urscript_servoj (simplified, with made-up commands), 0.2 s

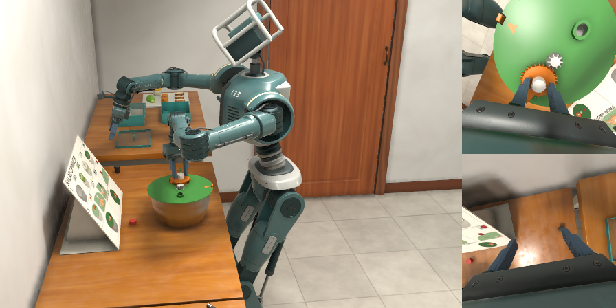R joints 82 52 -76 97 -110 84 49, 553 -277 219, 35 -3 -94, -9 -100 0, 90. L joints 87 27 -95 121 -95 87 -163, 333 54 155, 0 1 -100, 97 23 0, 36. Torso joints 425. Base. Camera 641 1868 1007, -25 -89 -39, -96 27 0
right: servoj([1.4245, 0.9151, -1.3282, 1.6992, -1.9111, 1.4741, 0.8582])
right: rq_move(46)
left: servoj([1.5219, 0.4718, -1.6512, 2.1075, -1.6573, 1.5134, -2.8398])
left: rq_move(172)
set_torso([0.425])
set_base([0.000, 0.000, 0.0000])

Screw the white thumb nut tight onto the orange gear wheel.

left: servoj([1.5201, 0.4726, -1.6464, 2.1070, -1.6557, 1.5171, -2.7629])
set_base([0.000, 0.000, -0.0001])
